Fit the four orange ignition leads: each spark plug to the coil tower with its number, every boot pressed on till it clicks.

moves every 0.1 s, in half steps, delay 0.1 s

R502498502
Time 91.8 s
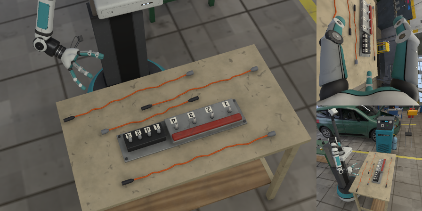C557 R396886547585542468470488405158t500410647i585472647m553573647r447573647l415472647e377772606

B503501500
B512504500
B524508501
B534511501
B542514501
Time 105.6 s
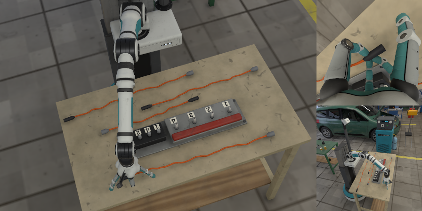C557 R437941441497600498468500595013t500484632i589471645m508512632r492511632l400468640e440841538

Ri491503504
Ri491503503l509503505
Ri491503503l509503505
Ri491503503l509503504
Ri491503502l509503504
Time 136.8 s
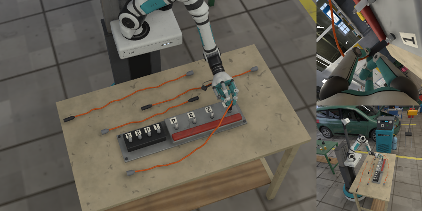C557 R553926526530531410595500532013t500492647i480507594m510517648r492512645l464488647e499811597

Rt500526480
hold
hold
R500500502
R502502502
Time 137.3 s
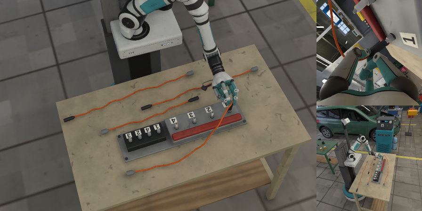C557 R553926526530531410595500532013t500494646i480507594m511518648r492514645l464488647e499811597

hold
R502504502
R504504503
R503504505
R499504506
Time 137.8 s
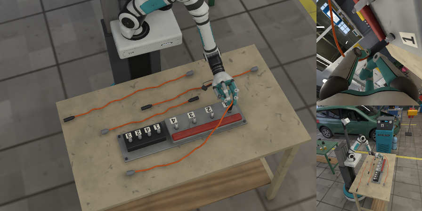C557 R553926526530531410595500531013t500493646i480507594m511518648r492514645l464488647e500812597

R497504504
R496504501
R494504499
R496506497
hold
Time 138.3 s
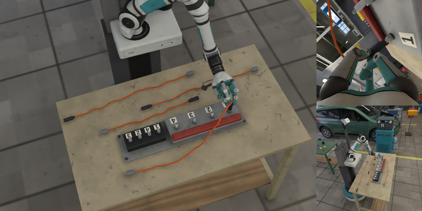C557 R552926526530531410595500532013t500494645i480507594m511519649r492514645l464488647e500812596

R500504498
R502504498
R504504501
hold
R502506502
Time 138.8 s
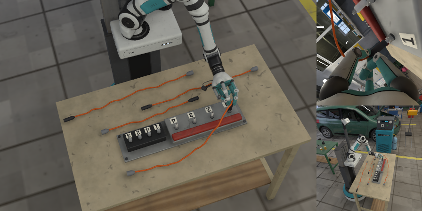C557 R553926526530531410595500531013t500494645i480507594m511519649r492514645l464488647e500812597

R500506502500498500500
hold
hold
Rt500510493
Rt500519484
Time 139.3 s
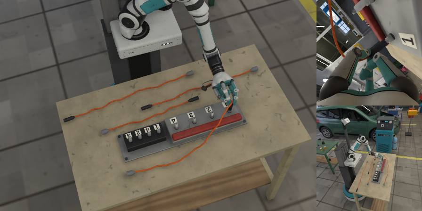C557 R553926526531530410595500532014t500494646i480507594m511519649r492514645l464488647e500812596

hold
Rm495490495
Rr508487492
Rt500520485
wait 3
R500508502
R500510502
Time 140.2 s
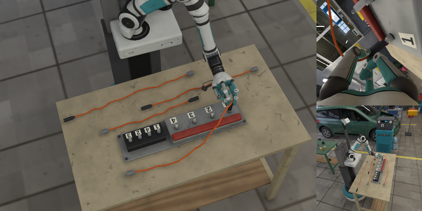C557 R553926526531530410595500532013t500493645i480507594m510518648r492513645l464488647e500812596

R500514500
R500516500
R500518502
R500520502
R500524500
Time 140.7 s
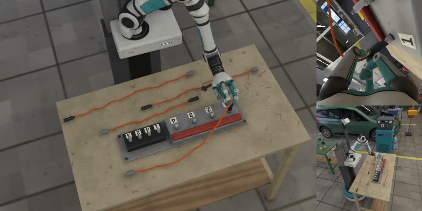C557 R553927527531529409595500532013t500493645i480507594m510518648r491514645l464488647e501813596

R500524500
hold
hold
R500516500
hold
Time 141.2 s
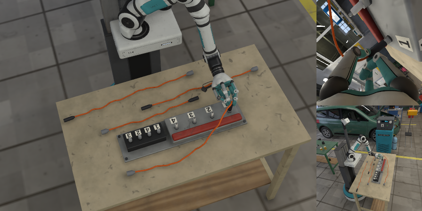C557 R553928526531529409595500532013t500493645i480507594m510518648r491514645l464488647e502814596

hold
hold
R500510500
R500504500
R500500500
R500498500
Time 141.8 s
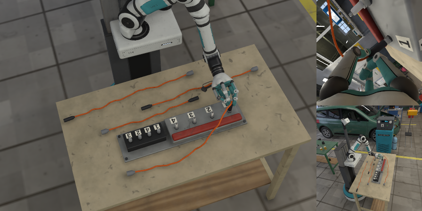C557 R553928526531530410595500532013t500493645i480507594m510518648r491513645l464488647e501813596

R500498500
hold
hold
Rt500491499m505506500r496506500
Rm504506500
R500498502t500490499m504506499
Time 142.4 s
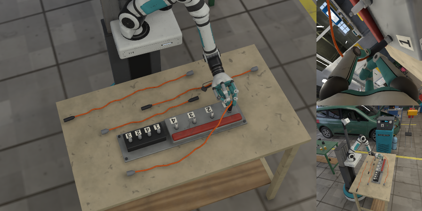C557 R553928526531531410595500532017t500490644i480507594m512520648r491515645l464488647e501813596

Rt500489499m503505500r495505499
Rt500487502m503502500r494507501
Rt500490503r494506501
Rm502500499r496504502
hold
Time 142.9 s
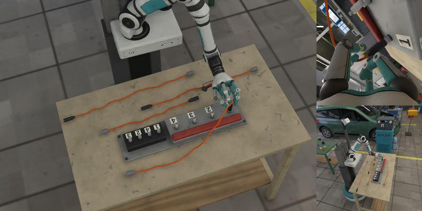C557 R553928526531531410595500532041t500473645i480507594m516525648r483524646l463488647e500813596

Rt500499501m501500499
hold
Rm501500500
hold
R498498502
R494498509
R492498521
R487496534
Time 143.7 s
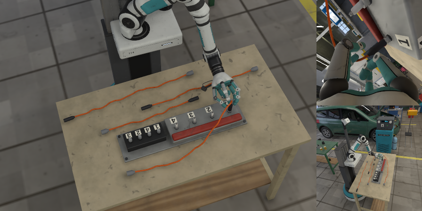C557 R552928528531531410595500532044t500472647i480507594m518525647r482525646l463488647e500812597

R485494544
R479486553504500501500
R478474557509500504500
R478456557519502506500
R479442553529502510500
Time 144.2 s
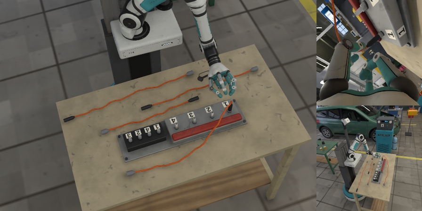C557 R548923542530538412595500532044t500472647i480507594m518525647r482525646l463488647e493804606

R481434545533500511500
R484436538533500511500
R490446531527500509500
R493460525519500506500
R495478513
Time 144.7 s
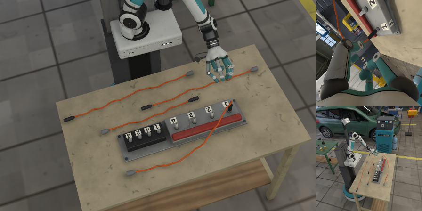C557 R544909552526560424595500532044t500472647i480507593m518525647r482525646l463488647e469789614

R497492504504500501500
hold
hold
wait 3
R498500500
hold
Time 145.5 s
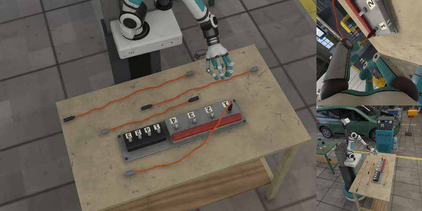C557 R544908553525562425595500532044t500472647i480507593m518525647r482525646l463488647e467789614

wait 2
Rt500503500i500500504m500500501r500500501l500501501
R498498500t500514500i503500523m497496501r501500504l503503504
Rt500534495i520496547m497497506r504498506l507507507
Rt500545487i538492553m497497508r505497507l509508507
Rt500538484i536492537r505497505l508507504
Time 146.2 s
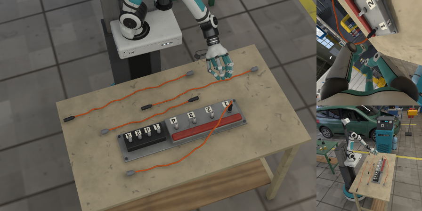C557 R544908552525562425595500532027t500494646i488505627m517523651r483525652l465492653e467789614

Ri531490521m497497502r504497502l506505501
Rt500522485i524490515m498497500r502498500l505503500
Rt500519487i520491512m498498499r502498499l504501499
Rt500508495i523486508m494492491r503493492l512501490
Rt500501499i526484494m498496476r501495476l508498476
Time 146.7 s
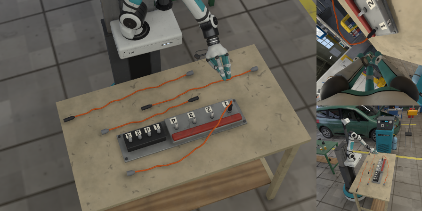C557 R544908552525562425595500532021t500506644i493516636m514520655r488522655l474498654e467789614

Rt500497501i531479479m502502460r499497460l500495461
Rt500497501i527483476m506507465r494506462l490493464
Ri518488485
Rt500497501i506495496m504505490
Rt500498501i504496498m502503495l497499497
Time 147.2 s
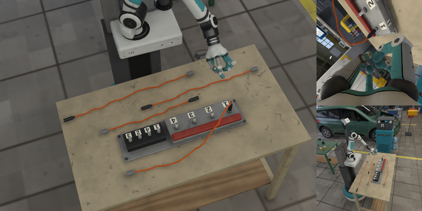C557 R544908552525562425595500532017t500501646i523495610m514520612r486520610l476493610e467789614

Rl499499499
Rt500488504m496495502r503495502
Rt500487504m496495502
Rt500487504m496495502r504495502
Rt500487503m496495502r504495502
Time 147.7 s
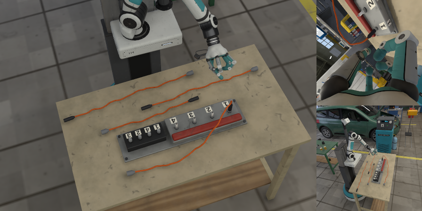C557 R544908552525562425595500532020t500489650i526492608m513518611r487517611l474491608e467789614

Rt500487502m496495501r504495501
Rt500487502m496495501r504495501
Rt500487501m496494501r504495501
Rt500487501m496494501r504495501
Rt500487500m496495501r504495501
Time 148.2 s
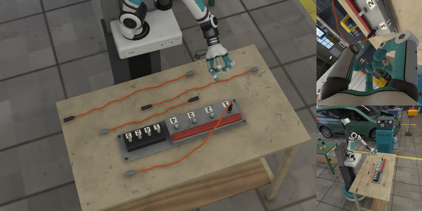C557 R544908552525562425595500532022t500470654i526492608m508511614r492510614l474491608e467789614

Rt500488499m495495501r505495501
Rt500494499m495495500r506496500
Rt500500498m495495500r506496500
Rt500504498m495495500r506497501
Rt500505498m494496500r505498502 B500503500
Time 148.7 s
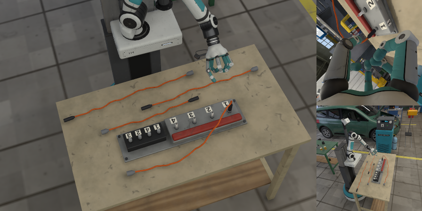C557 R544908552525562425595500532023t500459652i526492608m507505619r493503618l474491608e467789614

Rt500506497m495497501r505500502 B502512500
Rt500506497m495498502r504501503 B504524500
Rt500505497m496499502r504502503 B505537500
Rt500505497m496500503r504502504 B506547499
Rt500505497m497500503r503502504 B507555499
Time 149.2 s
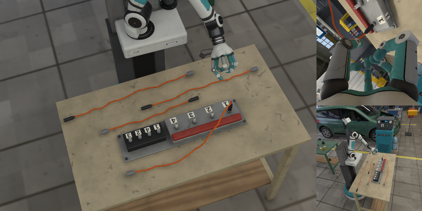C557 R555908554526562426595499532015t500468648i526492608m506504625r493503625l474491608e482789616

Rm498500503r503502504 B508559499
Rm498501503r502503504 B508559500
Rm499501504r501503504 B508557500
Rm499501503r501503504 B508552499
Rm499501504r501503504 B506543499
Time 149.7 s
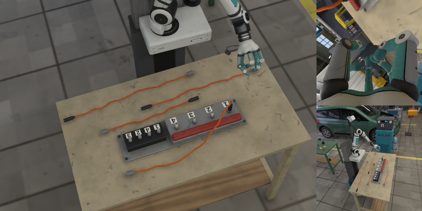C557 R586908559525562425595500532015t500472645i526492608m507507633r493506633l474491608e512789620

Rm500502504r500503504 B504533500
Rm500502504r500503504 B503521500
Rm501502504r499503504
Rm501502504r499503504
Rm502503504r498503504
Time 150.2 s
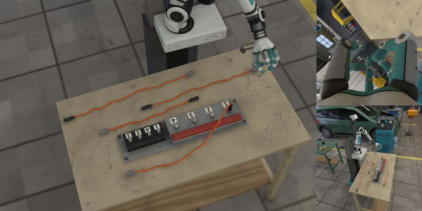C557 R598908560525562425595500531020t500472645i526492608m508510639r492511639l474491608e521789622

Rm502503504r498503504
Rm502504504r498503504
Rm502504504r498503503
Rt500498501m502503503r498502503
R496498499t500497501
